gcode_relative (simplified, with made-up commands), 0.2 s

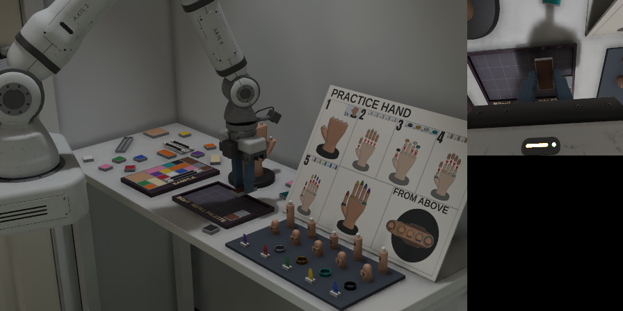R 524 -31 58, 0 1 -100, 30 -95 -1, 27. Base. Camera -34 -1532 737, 31 88 -35, 94 -35 -4

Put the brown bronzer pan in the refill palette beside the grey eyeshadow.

G91 G1 X9.7 Y-23.7 Z-12.9 A0.0 B0.0 C0.0 S25.0
